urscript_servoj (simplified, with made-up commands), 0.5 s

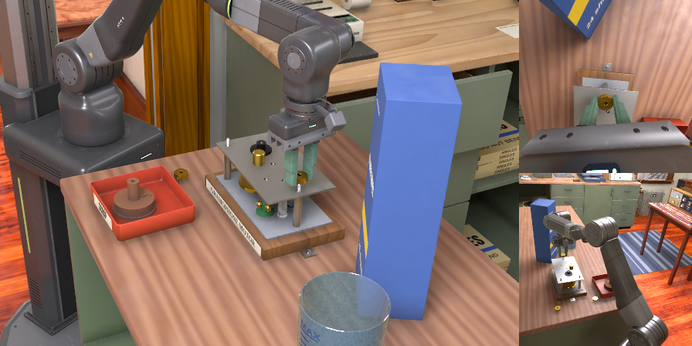R joints 2 50 46 0 84 -167, 710 -86 137, 0 0 -100, -26 -97 0, 27. Torso joints 522. Base. Camera 1363 -1047 850, -52 68 -52, 78 63 3
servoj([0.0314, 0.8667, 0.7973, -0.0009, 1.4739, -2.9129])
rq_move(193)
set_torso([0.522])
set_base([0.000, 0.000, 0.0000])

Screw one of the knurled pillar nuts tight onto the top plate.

servoj([0.0332, 0.8765, 0.8201, -0.0008, 1.4416, -2.9145])
rq_move(255)
